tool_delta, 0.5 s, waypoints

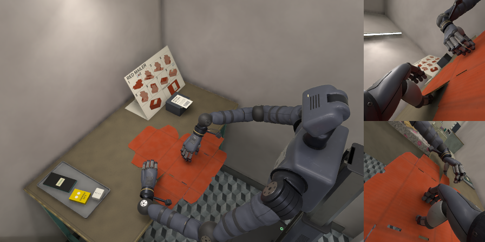R 85 1182 853, -1 100 0, -64 0 -77, 44, tips 15 17 124, 21 75 125, 4 76 125, -12 77 122, -27 78 109. L -122 1162 755, -8 59 80, -15 79 -59, 47, tips 15 -16 124, 21 -78 126, 4 -78 125, -12 -78 122, -27 -81 109. Base. Camera 2019, 2 73 69, 100 -2 0

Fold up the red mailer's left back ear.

R500498511500500500497t499504500i500502500m500500500r500500500l500500500 L510461499483516503499t500499500i500500500r500500500l500500500 B500500500
